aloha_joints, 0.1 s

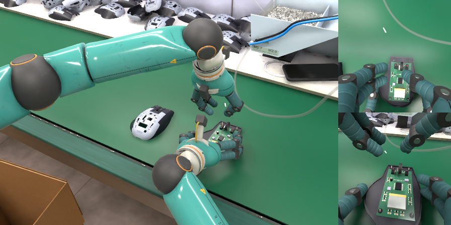R joints 68 27 -39 101 -9 -72 141, 672 -41 17, 90 7 -43, 13 -99 10, 83, tips 0 -53 145, 12 44 146, -12 50 146. L joints 117 21 -62 48 -118 84 -38, 706 -31 77, 35 1 -94, 1 -100 0, 22, tips 0 20 145, 12 -19 146, -12 -19 146. Torso joints 333. Camera 118 -303 618, 63 44 -65, 53 -85 -6
[2.040, 0.359, -1.087, 0.837, -2.051, 1.468, -0.665, 0.17, 0.000, 0.020, 0.145, 0.012, -0.019, 0.146, -0.012, -0.019, 0.146, 1.184, 0.472, -0.689, 1.766, -0.159, -1.254, 2.455, 0.66, 0.000, -0.053, 0.145, 0.012, 0.044, 0.146, -0.012, 0.050, 0.146, 0.333]

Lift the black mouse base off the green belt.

[2.039, 0.322, -1.095, 0.770, -2.052, 1.442, -0.697, 0.18, 0.000, 0.020, 0.145, 0.012, -0.019, 0.146, -0.012, -0.019, 0.146, 1.184, 0.472, -0.689, 1.766, -0.158, -1.254, 2.455, 0.66, 0.000, -0.054, 0.145, 0.012, 0.045, 0.146, -0.012, 0.051, 0.146, 0.333]
